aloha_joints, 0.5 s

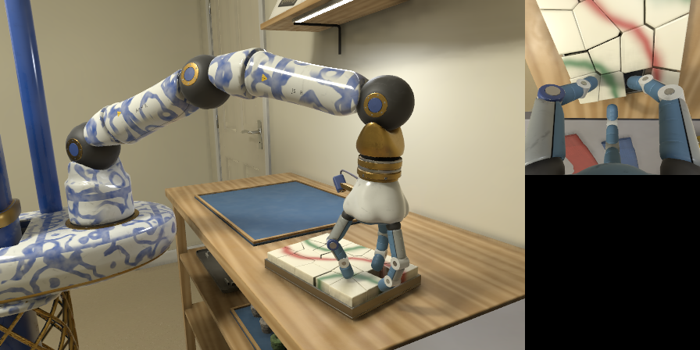R joints 48 63 -19 44 19 80 -31, 421 -501 50, -1 8 -100, 86 -51 -5, 47, tips 0 -32 147, 28 16 147, -28 15 147. Torso joints 528. Base. Camera 64 -911 310, 40 89 -19, 91 -42 -4
[0.846, 1.102, -0.324, 0.759, 0.330, 1.393, -0.540, 0.33, 0.000, -0.032, 0.147, 0.028, 0.016, 0.147, -0.028, 0.015, 0.147, 0.528, 0.000, 0.000, 0.000]

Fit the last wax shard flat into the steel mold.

[0.848, 1.092, -0.324, 0.740, 0.326, 1.421, -0.536, 0.33, 0.000, -0.032, 0.147, 0.028, 0.016, 0.147, -0.028, 0.015, 0.147, 0.528, 0.000, 0.000, 0.000]
